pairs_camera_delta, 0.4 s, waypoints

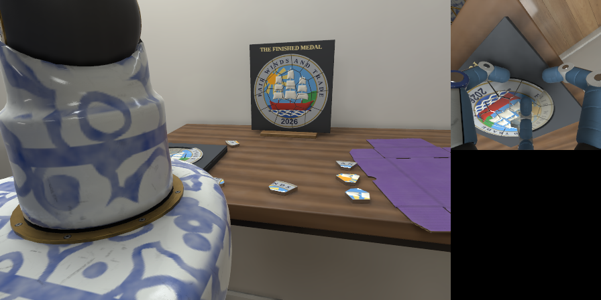R -229 19 712, 5 95 31, -2 -30 95, 48, tips 0 -32 133, 28 16 133, -27 16 132. Base. Camera 246, -5 -95 -30

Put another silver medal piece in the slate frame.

position x=+20 y=-10 z=+16 rotation rx=-0.5 ry=-0.1 rz=+0.0 grip=+1 thumb thumb_x=+0 thumb_y=+0 thumb_z=+0 index index_x=+0 index_y=+0 index_z=+0 middle middle_x=+0 middle_y=+0 middle_z=+0 | base forward=+0 left=+0 turn_left=+0.0
